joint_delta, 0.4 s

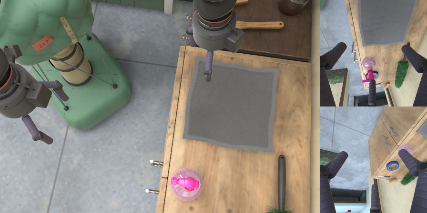R joints -17 13 7 100 -26 55 17, 528 -118 325, 23 3 -97, -21 98 -2, 96. L joints -1 23 10 79 -26 60 -9, 620 260 290, 19 4 -98, 32 94 10, 102. Torso joints 261. Camera 777 -17 922, -21 17 -96, 60 80 1

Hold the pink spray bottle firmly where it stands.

R575517574557396117360474 L509493579583414171325500
